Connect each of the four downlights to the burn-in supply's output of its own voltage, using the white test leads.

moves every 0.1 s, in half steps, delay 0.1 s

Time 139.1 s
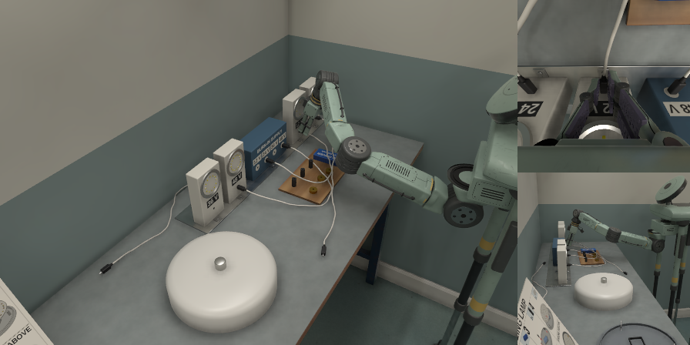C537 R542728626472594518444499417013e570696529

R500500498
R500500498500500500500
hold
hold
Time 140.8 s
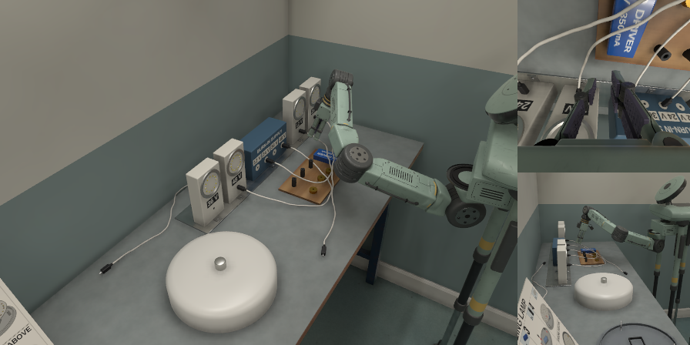C537 R550720602469594514459500409025e566690508

R493500406498460498500e498490433
R494500404498460498500e502488432
R492500404500460500500e504490432
R494500404498460498500e506494432
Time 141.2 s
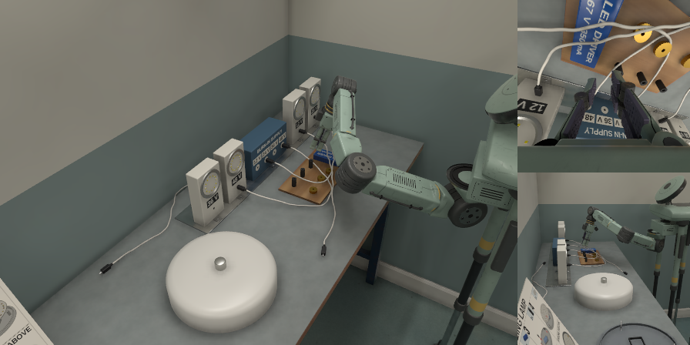C537 R549720585468594506483500401025e565688494

R493500406498460498500e508494435
R493500406498460498500e512494435
R493500406500460500500
R493500406498460500500e518494434
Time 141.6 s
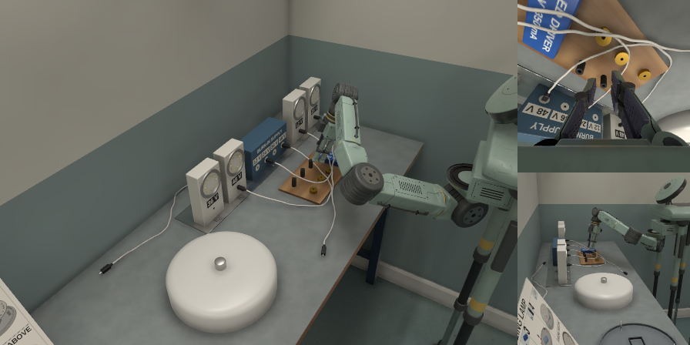C537 R548719563468595495515500401025e567687479

R493500406498460498500e533470430
R495500407498460498500e539466430
R495498407500460500500e536480434
R493500408500462500500e530498437
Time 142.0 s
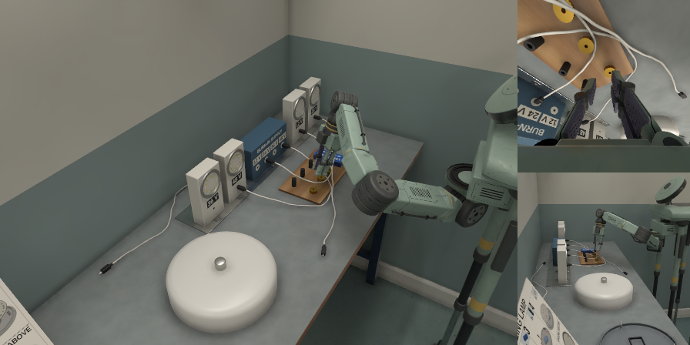C537 R546720546470595487540500408025e573683464

R493500408500462498500e529502441
R493500406500460498500e533500442
R496500405498460498500
R495500409498460500500
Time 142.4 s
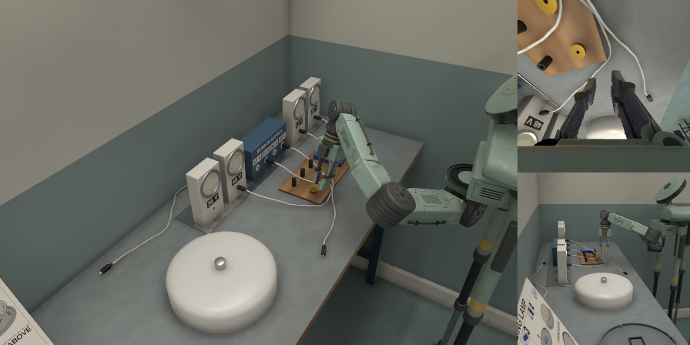C537 R545720524476595480566501425025e580683451

R495500409500460500500
R495500407500460500500
R495500407500462500500e546494451
R494502404498462500500e554484454
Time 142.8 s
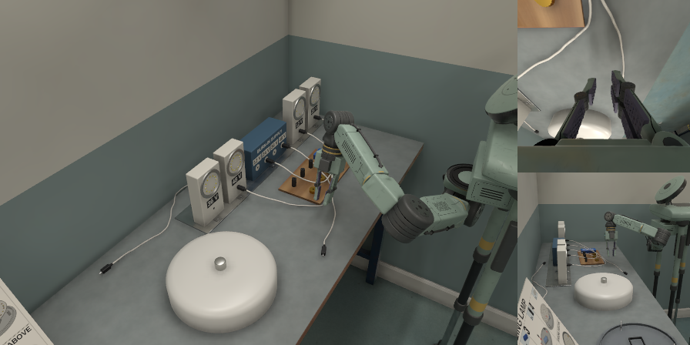C537 R544720507482595475583501444025e587684440

R494504404500462500500e552490458
R494514404500466498500e548504458
R495522409500474500500e542518457
R497526429498486500500e532518466
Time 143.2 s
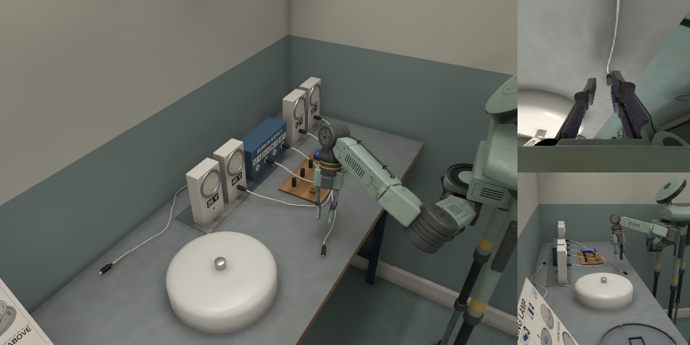C537 R543720488490595471595500468025e598683430

R498526451498494500500e529504477
R497516477e517494492
R499506494e508494497
R500500502500500500500
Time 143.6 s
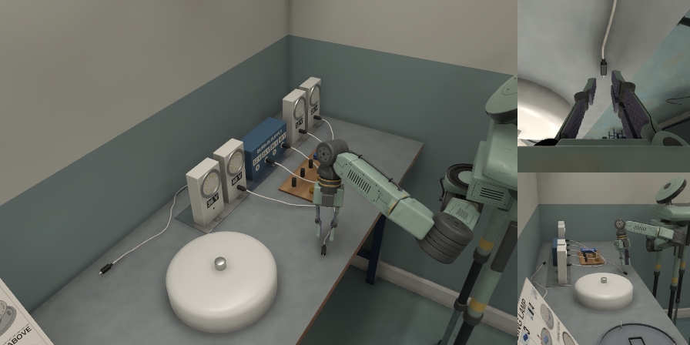C537 R542726474493595470597500478025e604684425

hold
R500500500
R500508500
R500516500
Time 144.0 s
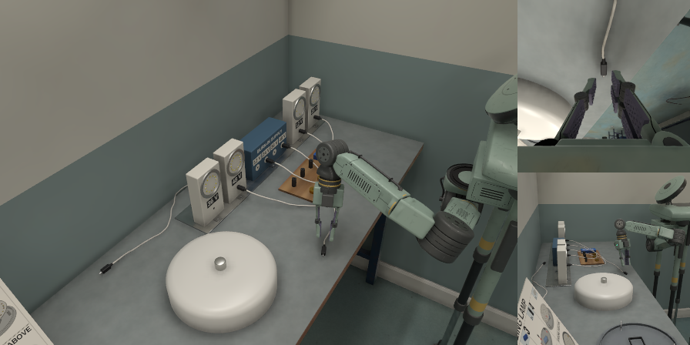C537 R542726474493595470598500478025e604684425

R500528502
R502536502500498500500
R500542502
R500542500
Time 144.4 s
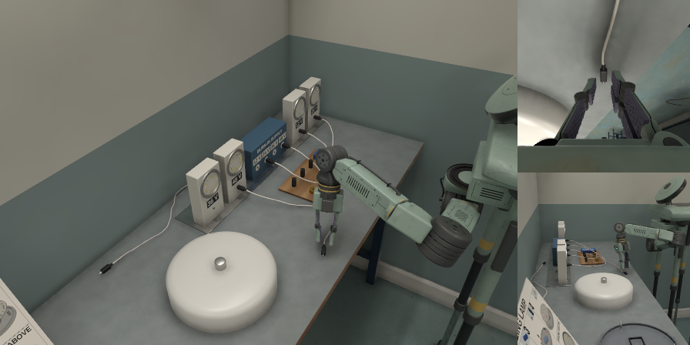C537 R543732474494595469598500479025e603687424

R500532500
R500522500
hold
hold
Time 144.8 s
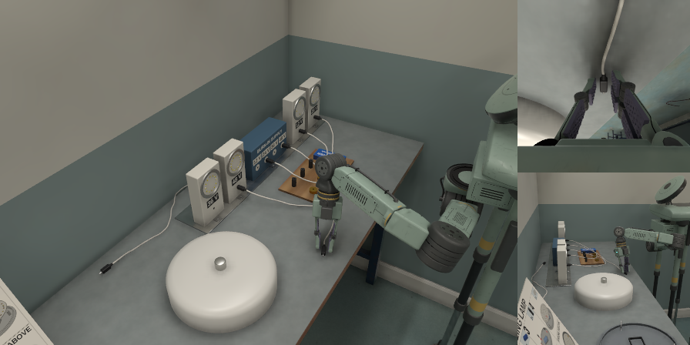C537 R542738474494595469598500479025e603690423

R500500500
hold
R500500500500500500475
hold
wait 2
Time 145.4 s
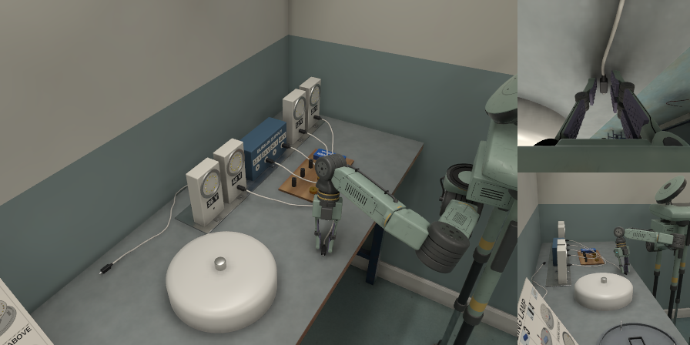C537 R542738474494595470598500479021e602690423

hold
hold
hold
hold
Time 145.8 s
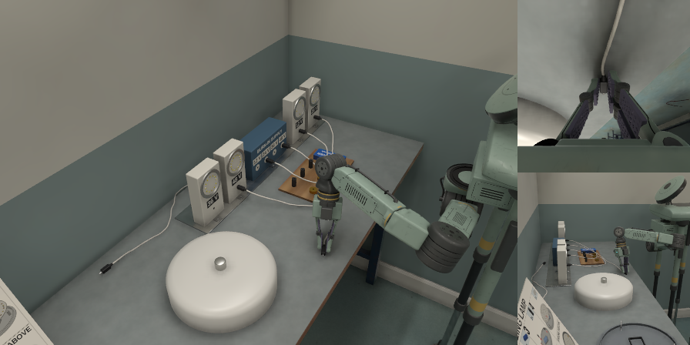C537 R542738474494595470598500479013e602690423

hold
hold
R500486500
R500466502e505478507
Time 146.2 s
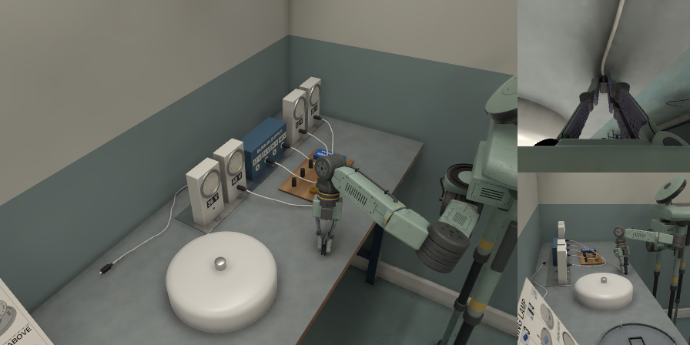C537 R542738474494595470598500479013e602690423

R495440507500506500500e502468514
R488424515500514500500e496466520
R481422526500526500500e481482522
R476430533500532500500e473490525
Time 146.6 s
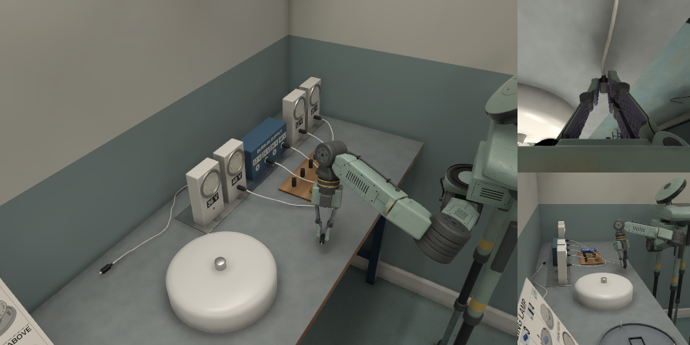C537 R541725477491595470596500472013e603685425

R471444537500536500500
R469450538500536500500
R469454542498536502500
R468458544498536502500
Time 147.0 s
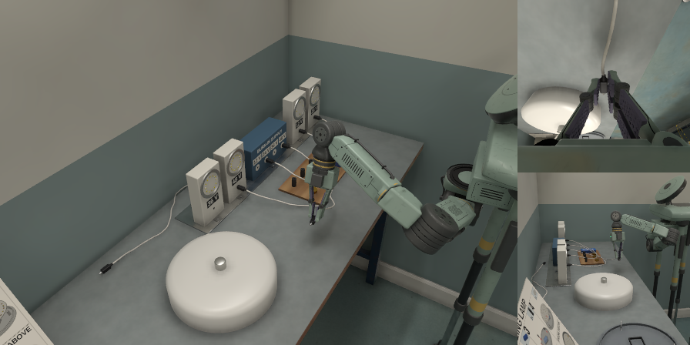C537 R536715483486595473588500452013e597683431

R466462548498536502500
R464464548498536504500
R464466548497536506500
R464466548497536506500e480484534
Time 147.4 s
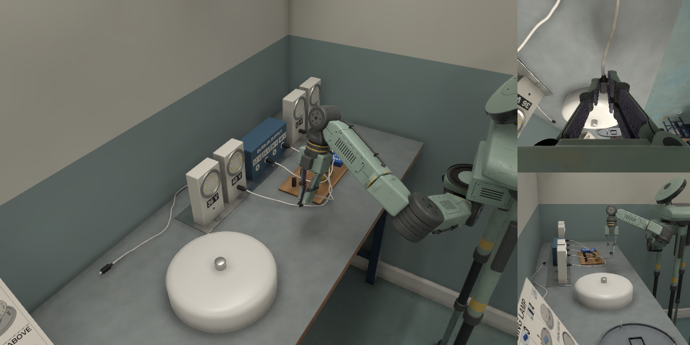C537 R528705494477594477570500429013e591680438

R463466552495536507500
R463468554495536507500
R463474554497536508500
R463476554497534508500
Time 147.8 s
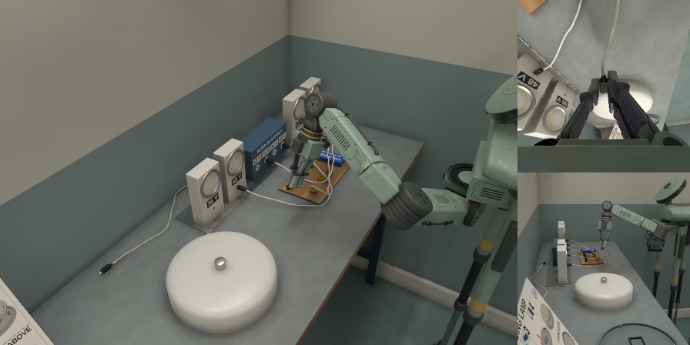C537 R521699504468593480552499415013e586678446

R465482558497536506500
R468486561500536504500
R468494563502536502500
R470500561502534502500
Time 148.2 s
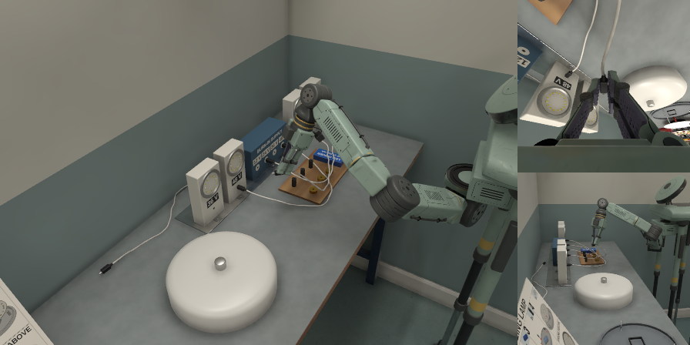C537 R513695517461591489526500403013e581678453

R472510565500536500500
R474518563500536496500
R478526562501536494500
R482532560501536492500
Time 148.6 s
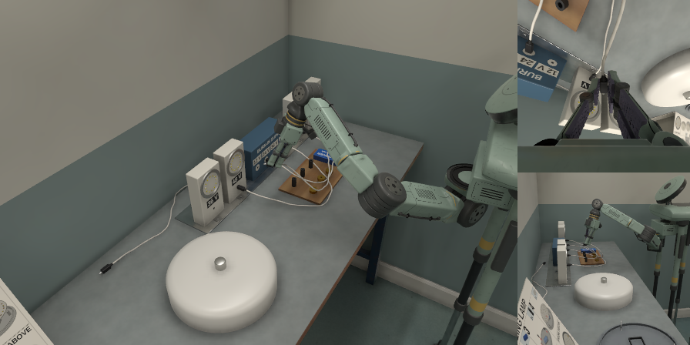C537 R507697530461592499501500400013e575681461

R487536559499536492500
R489540557499536492500
R489544553499536494500
R490546551499536496500e487516523
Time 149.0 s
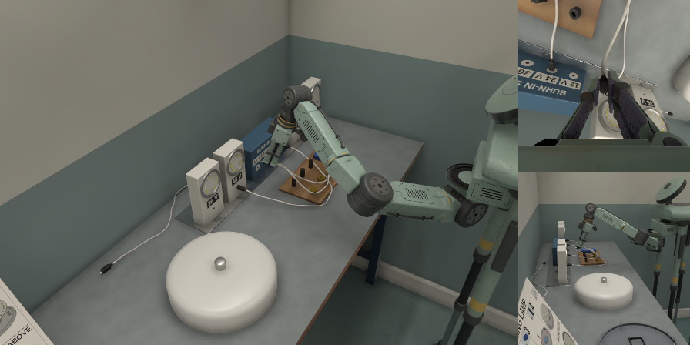C537 R505705542468594508475500403013e569687469

R492548551500536498500e490514519
R492552547500534498500e488524517
R494564550500530498500e481540520
R496572548500524500500e482540518
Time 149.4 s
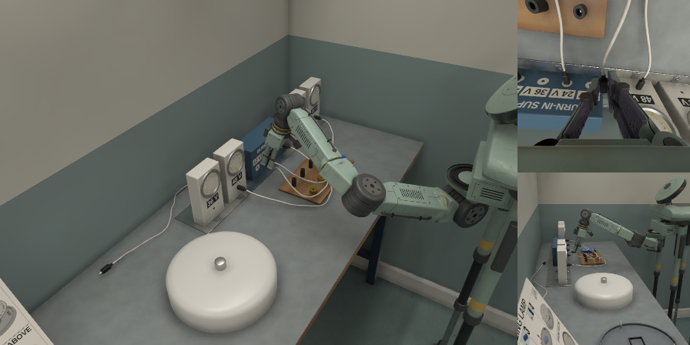C537 R503716552473595515451500413013e567691473

R499560540e489532511
R499544526500506500500e493522507
R501522512
hold
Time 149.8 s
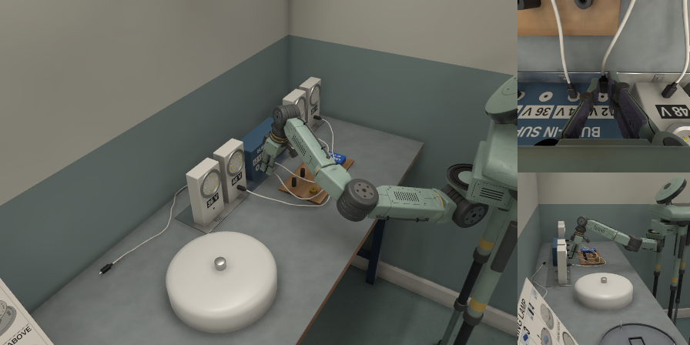C537 R502727559474595517444500417013e564698477

hold
hold
R494500503
R489500507
R489500509
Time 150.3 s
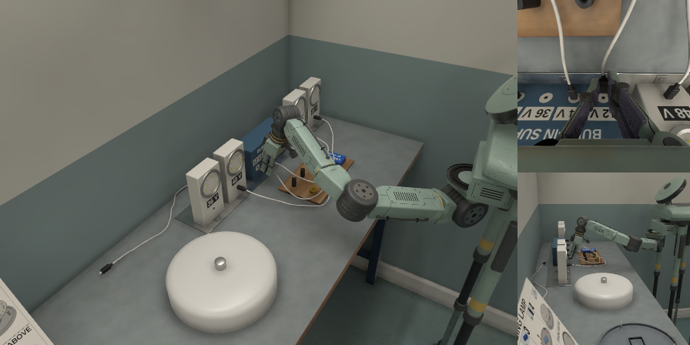C537 R502727560474595517444500417013e563698477

R491500507502500502500
R491500507
R489500505
R487500506
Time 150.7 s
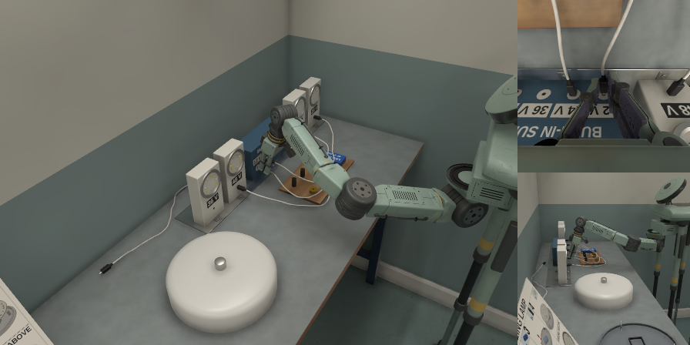C537 R500727562474595518444500417013e563699479

R485500510501500504500
R480502512503498506500
R478502513
R478502513
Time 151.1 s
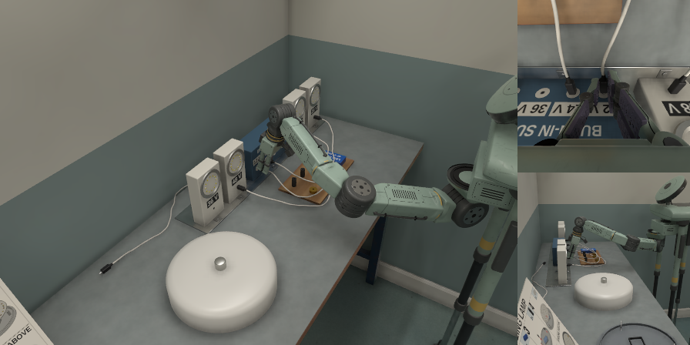C537 R499727562475595517443500417013e563699481

hold
hold
R485502508505500507500
hold
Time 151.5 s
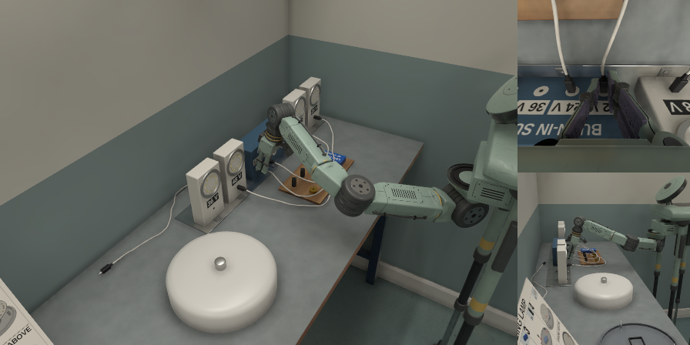C537 R498727563475595517444500417013e562699482

hold
R494500503501498504500
R500500500500498502500
R502500498
hold
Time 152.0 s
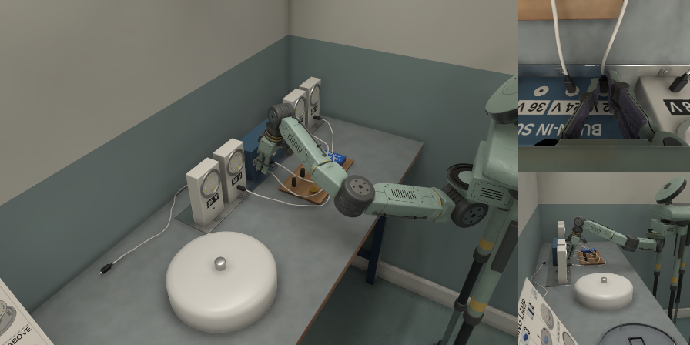C537 R498727563474595517444500417013e562699482

hold
R500500500500500500512
hold
R500498500
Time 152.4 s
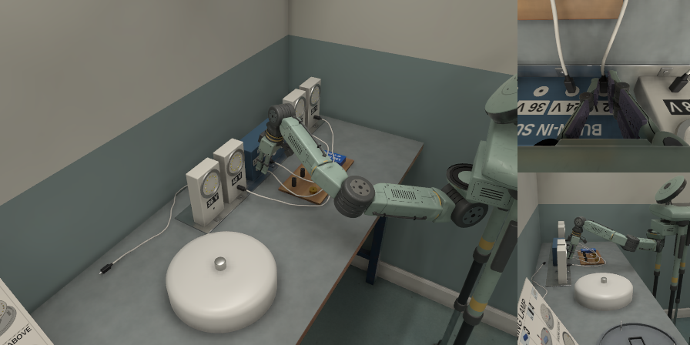C537 R498727563474595517444500417013e562699481

hold
R509490495
R520482488
R531470476500494500500e512480467
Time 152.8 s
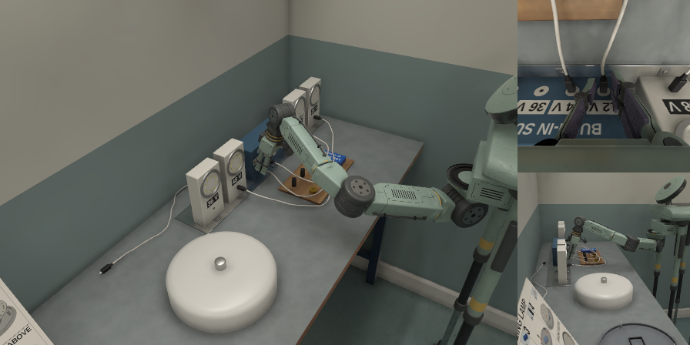C537 R499727563474595517444500417025e563699481

R541462465500486500500e515472462
R541458463500476500500e517470464
R536462466500470498500e515472474
R534464466500464498500e517470478
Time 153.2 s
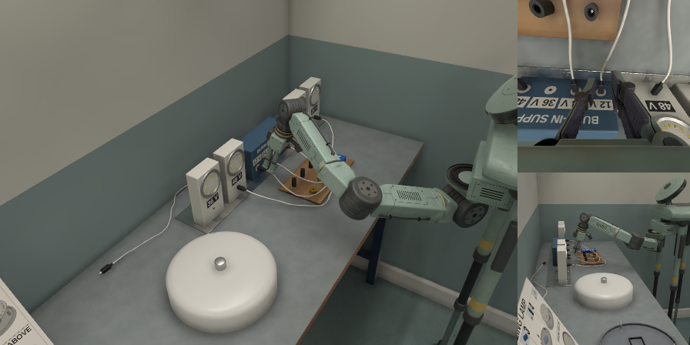C537 R506721557472595516449499414025e565694474

R534466466500464498500e517470480
R535464464500464498500
R531464464500464498500
R529466465498466500500
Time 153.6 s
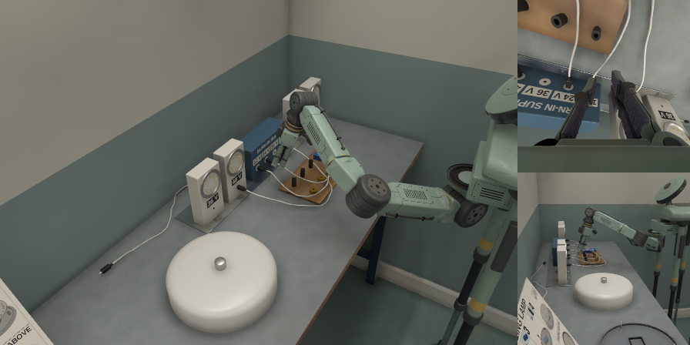C537 R514712549469595508476500403025e569688469

R526470469498468500500
R523474475500478498500
R517480478500486498500
R510488485
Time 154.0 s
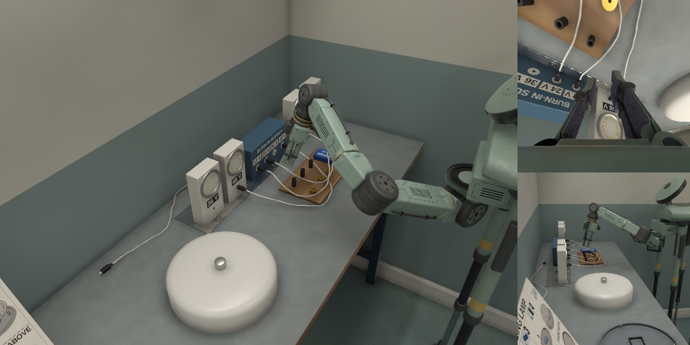C537 R519706543468595501496500400025e572683466

hold
hold
R500500502
hold
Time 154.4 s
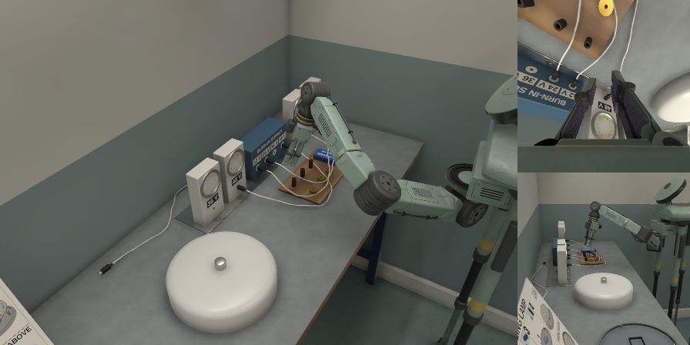C537 R521704541469595500500500400025e573682465

B501502500
B502505500
B503508500
B503511500
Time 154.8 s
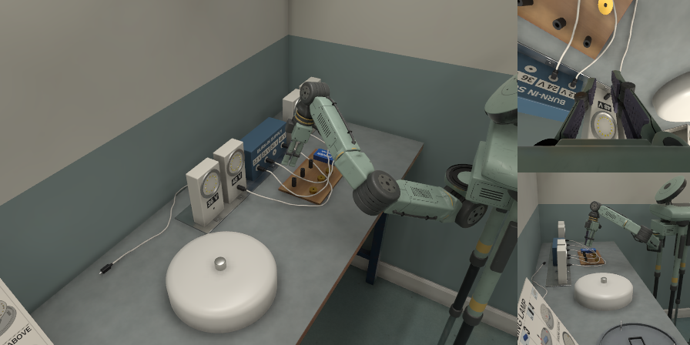C537 R520704541469595500500500400025e572682465

B505515500
B506518500
B507521500
B508523500
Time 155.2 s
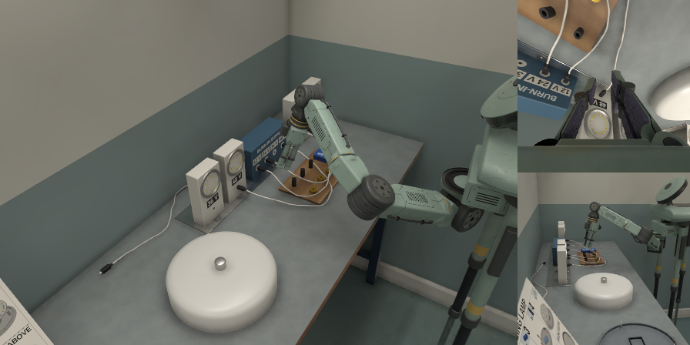C537 R515704536469595500500500400025e568682460

B509527500
B510530500
B511532501
B512534501
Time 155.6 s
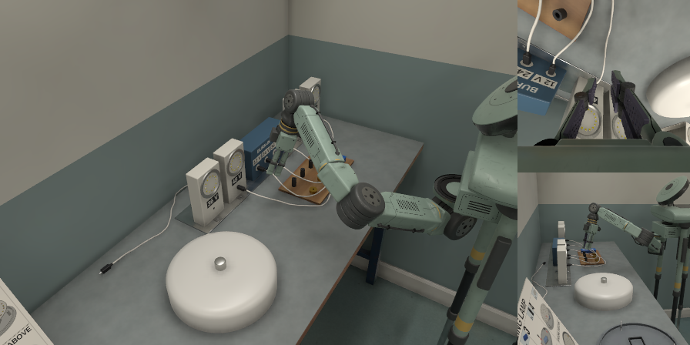C537 R506704527469595500500500400025e559682453

B512537500
B513538500
B514541500
B514543500
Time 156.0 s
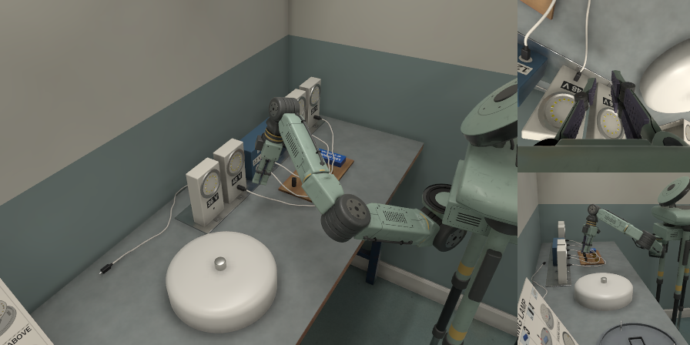C537 R494704516469595500500500400025e548682442

B515544500
B515545501
B515545501
B515546500
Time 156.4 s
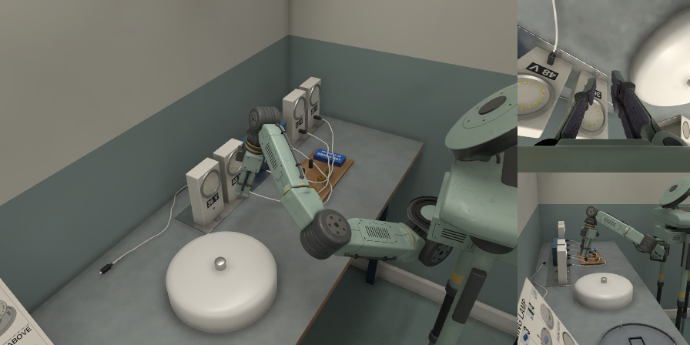C537 R481704504469595500500500400025e534682428

B516548500
B516548500
B516547500
B517547500
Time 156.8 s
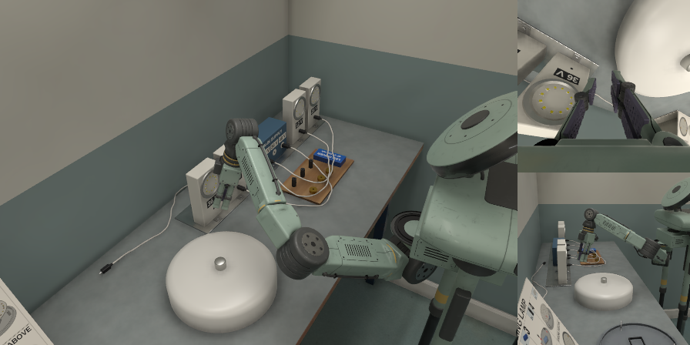C537 R465704488469595500500500400025e519682414

B516546501
B516546501
B515545500
B515544500
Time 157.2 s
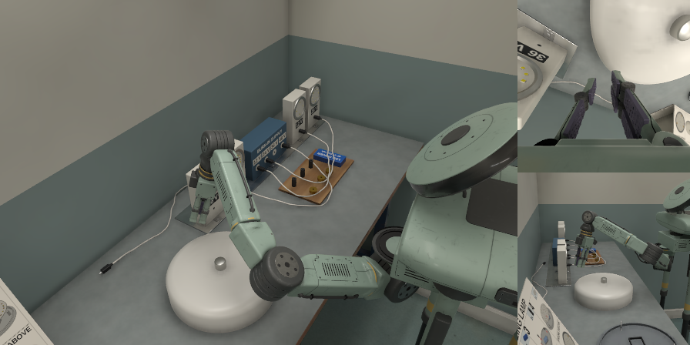C537 R449704474469595500500500400025e504682400

B514543500
B514542500
B513539500
B513538500
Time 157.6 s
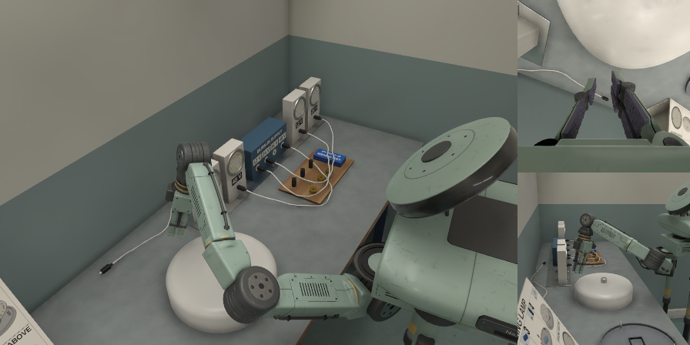C537 R437704463469595500500500400025e490682387

B512536501
B511533501
B510530500
B509527500
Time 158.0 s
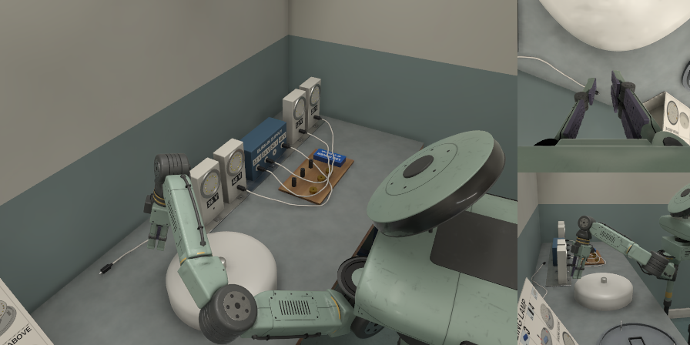C537 R425704450469595500500500400025e479682376

B509525500
B508522500
B507519500
B505516500
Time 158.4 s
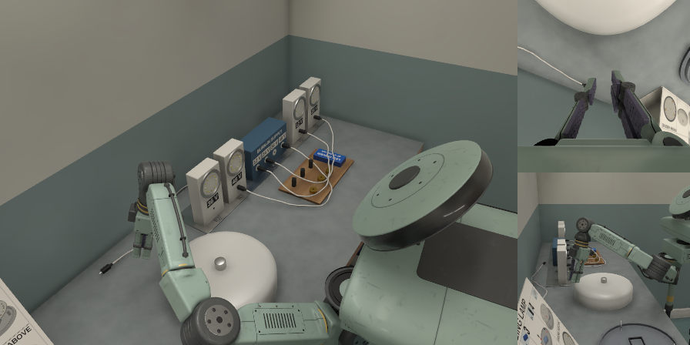C537 R417704443469595500500500400025e470682368

B504513500
B503509500
B502505500
hold
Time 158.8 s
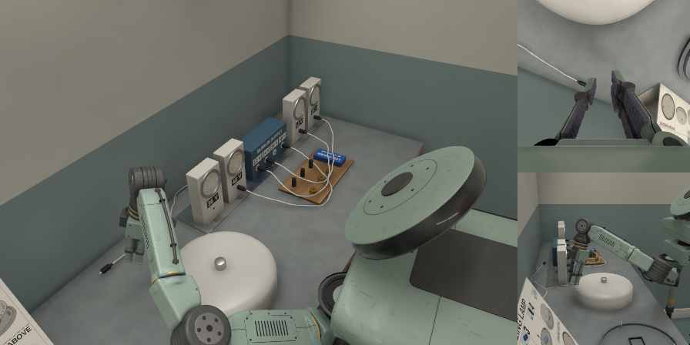C537 R413704440469595500500500400025e466682364

hold
hold
R489506507500498500505
R478514515500492500500
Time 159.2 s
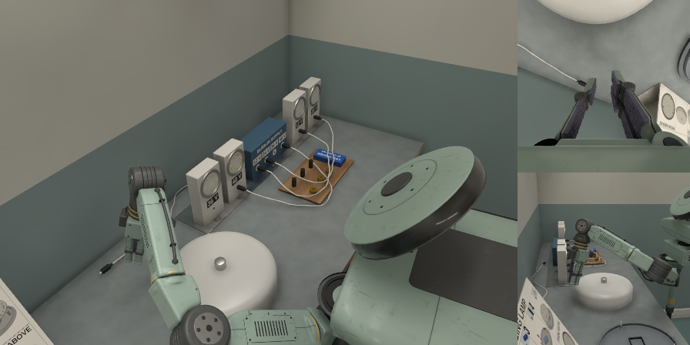C537 R413704440469595500500500400025e466682364

R469522522500482500500
R465524526500474500500
R460528527500468500500
R458530531500464500500
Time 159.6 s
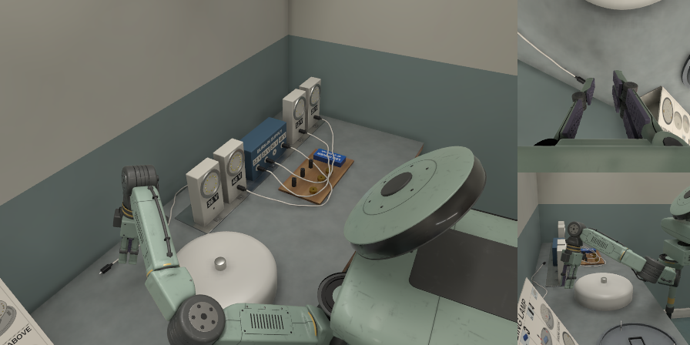C537 R407708444470595496512500401030e463683371

R456530531500462502500e486502563
R456530531500462502500e488502565
R456528531500462502500
R456530533500462502500
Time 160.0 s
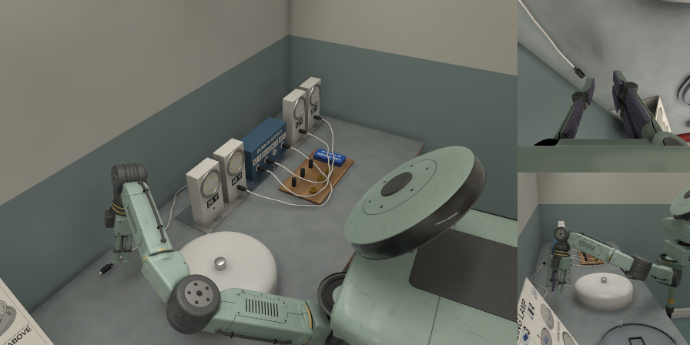C537 R398714450472595488537500407030e460684384

R454532533500462502500
R456532531500462500500
R456530531500464500500
R460526529500468502500
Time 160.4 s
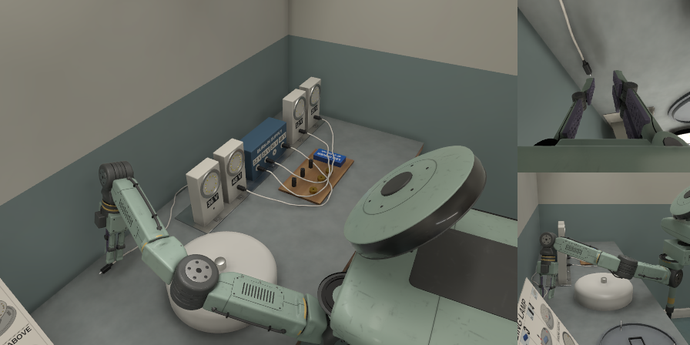C537 R388721457477595480564499423030e458688401

R465524526500476502500
R471520521500486502500
R482512512
R493504505
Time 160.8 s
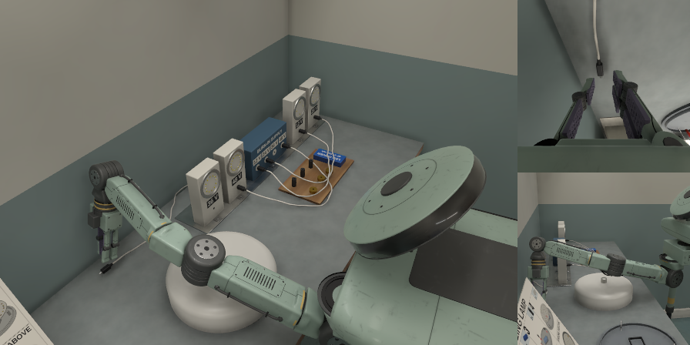C537 R381726462480595477575499434030e461692421

hold
R498500500
hold
hold
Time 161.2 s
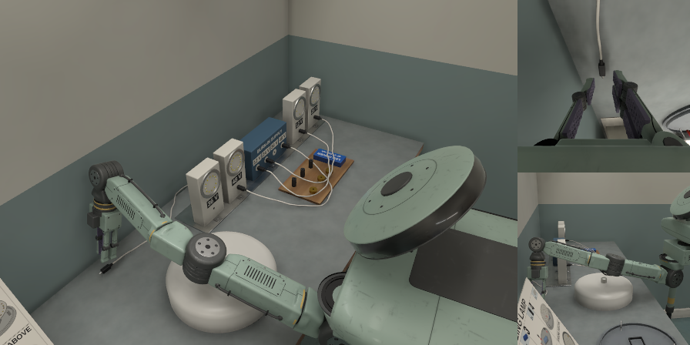C537 R381726462480595477575500433030e461693422

R500506500
R500516502
R498530502
R498538502500498500500
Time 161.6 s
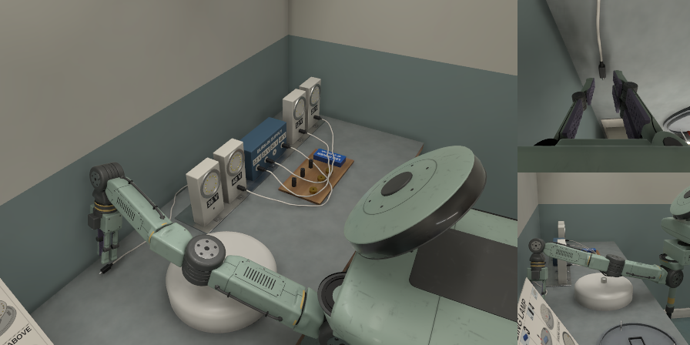C537 R381728463480595477575500433030e461694422

R498540504
R498540504
R498532502502500500500
R500522500e494504483
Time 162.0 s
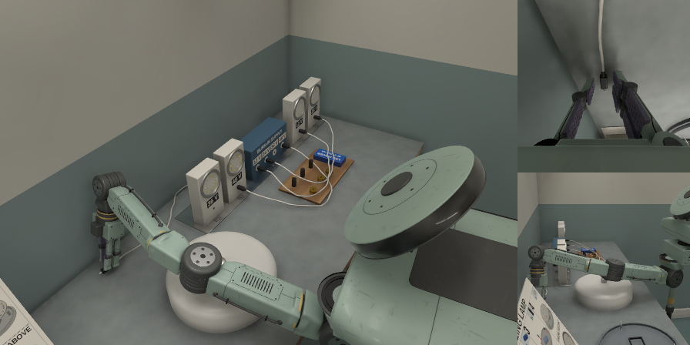C537 R380736463480595476575500434030e459698419

hold
R500504500
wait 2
R500500500500500500470
hold
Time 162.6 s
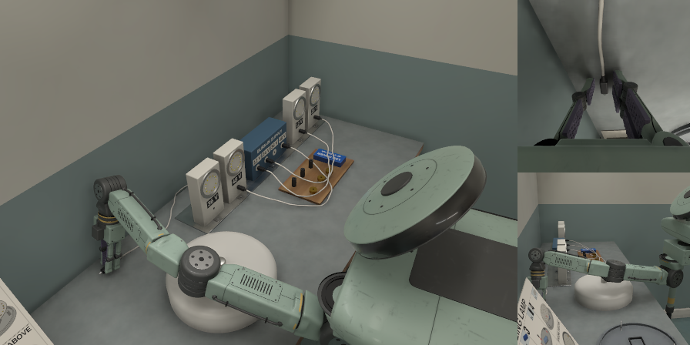C537 R380738463480595477575500434030e458698417

hold
hold
hold
hold
